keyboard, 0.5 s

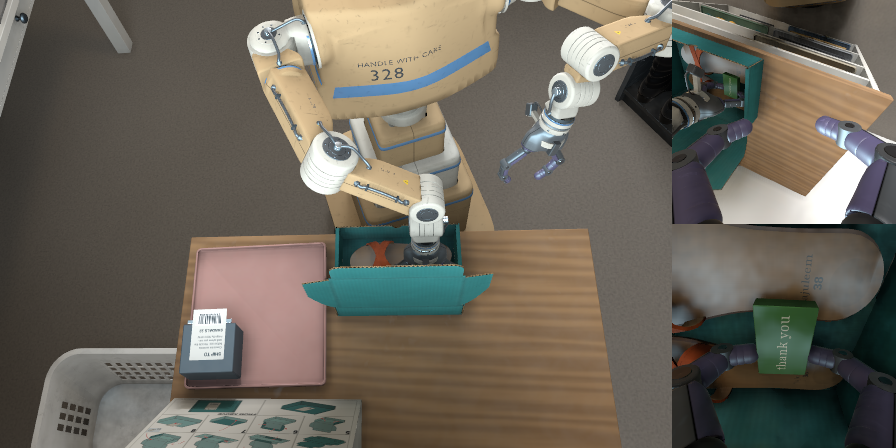R 48 1402 504, -1 98 -18, 100 0 -2, 40, tips 0 -30 130, 0 27 131. L 255 1200 645, -28 93 -25, 91 34 23, 58, tips 0 38 136, 0 -38 138. Base. Camera 2155, -10 90 42, 99 11 0

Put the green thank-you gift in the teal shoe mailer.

R> a2 f1 x15 index 0 -1 0 L> x1
